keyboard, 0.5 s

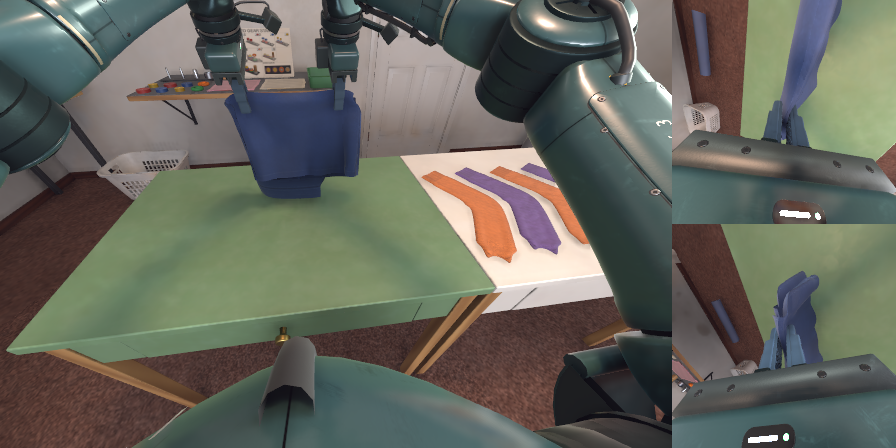R 4 142 550, -4 94 33, 14 34 -93, 8. L -193 139 519, -5 94 34, 14 34 -93, 8. Base. Head -9 43. Camera 551, 0 68 73, 100 0 0

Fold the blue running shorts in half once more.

R> x4 L> x4 B -54 79 0.1
